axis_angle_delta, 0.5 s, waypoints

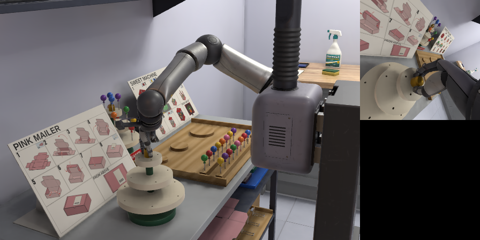R 427 91 206, 1 0 -100, 58 -82 1, 18, tips 2 23 103, 21 49 104, 6 56 106, -8 35 47. Base. Camera -163 1025 676, 43 -84 -32, -90 -44 -3

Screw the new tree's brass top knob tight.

position: -0.3 -0.2 0.0; rotation: -0.01 0.01 1.00 33.5; gripper: 3.4; thumb: 0.9 -0.7 0.0; index: -0.1 1.3 0.1; middle: 0.0 0.6 0.0; ring: 0.0 -0.1 0.6
base: 0.0 0.0 0.0
